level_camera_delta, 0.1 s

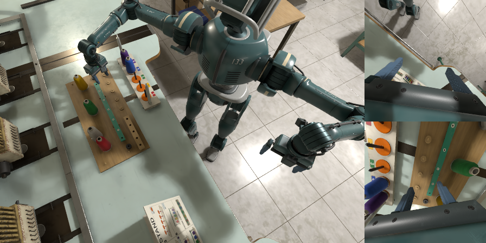R -413 895 722, 0 100 0, -54 0 -84, 58. L 354 683 204, 0 100 0, 85 0 -53, 110. Base. Camera 1068, 2 89 46, 100 -3 0

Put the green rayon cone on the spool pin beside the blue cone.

R468505451500500500500 L500500500 B500500500
